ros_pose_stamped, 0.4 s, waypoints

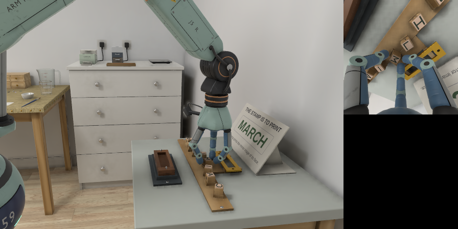R 490 231 35, 0 0 -100, 90 43 0, 24, tips 0 -36 147, 10 6 147, -10 6 147. Base. Camera 428 -441 351, -7 96 -28, 100 8 2
pose: {position: {x: 0.4900, y: 0.2310, z: 0.0349}, orientation: {x: -0.533, y: -0.846, z: -0.001, w: 0.002}}
gripper: {position: 0.0244}
thumb: {thumb_x: 0.0000, thumb_y: -0.0361, thumb_z: 0.1468}
index: {index_x: 0.0105, index_y: 0.0063, index_z: 0.1466}
middle: {middle_x: -0.0105, middle_y: 0.0063, middle_z: 0.1466}
base: {forward: 0.0000, left: 0.0000, turn_left: 0.000}

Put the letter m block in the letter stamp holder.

pose: {position: {x: 0.4892, y: 0.2309, z: 0.0326}, orientation: {x: -0.533, y: -0.846, z: -0.001, w: 0.001}}
gripper: {position: 0.0173}
thumb: {thumb_x: 0.0000, thumb_y: -0.0311, thumb_z: 0.1468}
index: {index_x: 0.0065, index_y: 0.0033, index_z: 0.1466}
middle: {middle_x: -0.0065, middle_y: 0.0033, middle_z: 0.1467}
